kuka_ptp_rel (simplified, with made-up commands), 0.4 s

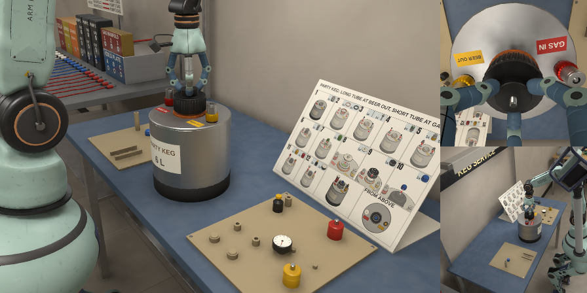R joints -8 -4 115 -2 59 -51, 354 51 271, 0 0 -100, 50 87 0, 37, tips 0 -26 146, 23 13 146, -23 14 146. Torso joints 222. Base. Camera -136 -755 556, 53 73 -43, 81 -59 1

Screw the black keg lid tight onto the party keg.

PTP_REL {A1 0.14, A2 -0.09, A3 0.08, A4 0.26, A5 0.03, A6 49.71}
GRIP(22.2)
